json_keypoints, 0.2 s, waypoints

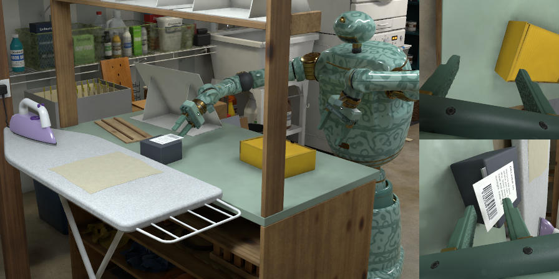R 786 -303 910, 82 12 -56, 55 9 83, 37. L 564 270 1002, 17 -38 -91, 1 -92 38, 78. Base. Camera 2064 1554 1614, -58 -75 -31, -79 61 0
{"right": {"points": [687.5, -317.3, 976.8, 770.1, -305.4, 886.0, 801.5, -300.0, 933.2]}, "left": {"points": [544.0, 315.1, 1111.4, 564.3, 224.7, 1020.7, 563.6, 315.4, 983.2]}, "base": [0.0, 0.0, 0.000]}

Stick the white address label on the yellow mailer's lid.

{"right": {"points": [689.1, -318.0, 976.1, 781.4, -304.4, 899.9, 792.9, -302.6, 916.9]}, "left": {"points": [543.1, 315.0, 1110.9, 563.4, 224.5, 1020.3, 562.7, 315.3, 982.8]}, "base": [0.2, 0.4, -0.001]}
